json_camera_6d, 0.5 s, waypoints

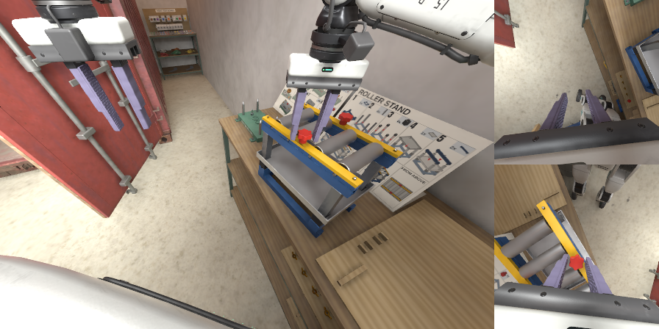R 142 -74 408, 0 71 71, -99 -9 10, 43. L -245 -89 349, 0 71 71, 99 -9 9, 46. Base. Head 15 45. Camera 531, 0 -70 -71
{"right": {"position": [0.142, -0.074, 0.408], "rotation": [-0.135, 0.702, -0.700, -0.991, -0.094, 0.097], "gripper": 0.043}, "left": {"position": [-0.245, -0.089, 0.349], "rotation": [-0.132, -0.701, 0.701, 0.991, -0.092, 0.094], "gripper": 0.046}, "base": [0.000, 0.000, 0.000], "head": [0.270, 0.790]}

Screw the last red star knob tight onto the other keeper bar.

{"right": {"position": [0.143, -0.074, 0.409], "rotation": [-0.133, 0.701, -0.701, -0.991, -0.093, 0.095], "gripper": 0.007}, "left": {"position": [-0.245, -0.089, 0.349], "rotation": [-0.132, -0.701, 0.701, 0.991, -0.092, 0.094], "gripper": 0.046}, "base": [0.000, 0.000, 0.000], "head": [0.269, 0.790]}
